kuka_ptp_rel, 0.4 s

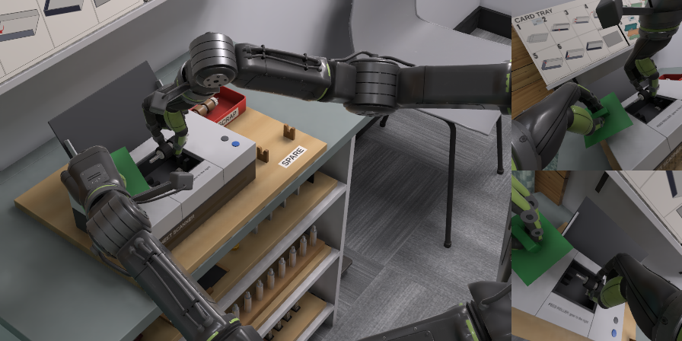R joints 74 3 -48 62 23 -96 53, 655 -64 144, -5 1 -100, 95 -30 -5, 7, tips 15 32 124, 15 62 125, 7 45 63, -10 44 56, -22 42 51. L joints 62 25 -42 67 84 -43 -17, 690 79 171, 28 -53 -80, -70 46 -55, 9, tips 15 -35 124, 23 -60 125, 6 -59 126, -10 -44 56, -22 -42 51. Torso joints 351. Base. Camera 172 812 952, 26 -70 -66, -94 -35 0

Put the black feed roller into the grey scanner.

R: PTP_REL {A1 -1.16, A2 -1.64, A3 -0.79, A4 -2.72, A5 -1.38, A6 2.45, A7 1.09}
R: GRIP(0.0)
L: GRIP(0.0)
